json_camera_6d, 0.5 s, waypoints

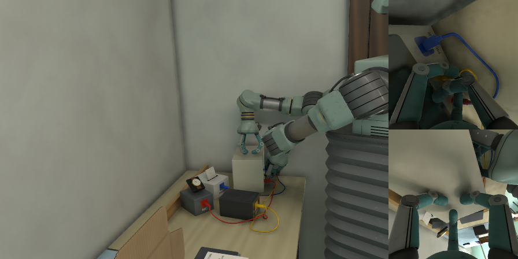R 239 108 1475, 2 100 1, 29 1 -96, 27, tips 0 -19 131, 19 11 133, -19 11 133. L 340 213 1514, -25 84 48, 95 31 -4, 18, tips 0 -27 99, 9 7 126, -10 7 126. Base. Camera 625, -8 -97 -24
{"right": {"position": [0.239, 0.108, 1.475], "rotation": [0.958, -0.021, 0.286, 0.286, 0.005, -0.958], "gripper": 0.027, "thumb": [0.000, -0.019, 0.131], "index": [0.019, 0.011, 0.133], "middle": [-0.019, 0.011, 0.133]}, "left": {"position": [0.340, 0.213, 1.514], "rotation": [0.184, -0.443, 0.877, 0.951, 0.307, -0.044], "gripper": 0.018, "thumb": [0.000, -0.027, 0.099], "index": [0.009, 0.007, 0.126], "middle": [-0.010, 0.007, 0.126]}, "base": [0.000, 0.000, 0.000]}

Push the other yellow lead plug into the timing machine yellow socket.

{"right": {"position": [0.240, 0.115, 1.476], "rotation": [0.958, -0.025, 0.287, 0.287, -0.010, -0.958], "gripper": 0.038, "thumb": [0.000, -0.037, 0.139], "index": [0.019, 0.011, 0.133], "middle": [-0.019, 0.011, 0.133]}, "left": {"position": [0.339, 0.215, 1.516], "rotation": [0.184, -0.444, 0.877, 0.951, 0.305, -0.045], "gripper": 0.015, "thumb": [0.000, -0.027, 0.099], "index": [0.006, 0.007, 0.125], "middle": [-0.008, 0.008, 0.125]}, "base": [0.000, 0.000, 0.000]}
